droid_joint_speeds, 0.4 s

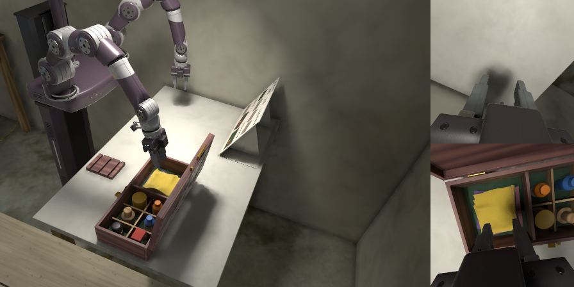R joints 11 32 26 79 4 30 -15, 550 -272 180, 22 0 -98, 1 -100 0, 34. L joints 20 34 6 125 0 15 -90, 366 299 142, 0 0 -100, -94 -34 0, 44. Torso joints 764. Base. Camera 972 -1059 1060, -20 73 -66, 93 35 11

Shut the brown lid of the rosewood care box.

[0.00, 0.02, -0.04, 0.03, 0.01, -0.02, -0.01, 0.63, 0.00, 0.00, 0.03, -0.01, 0.00, -0.01, 0.00, 0.53, 0.019, 0.000, 0.000, 0.000]
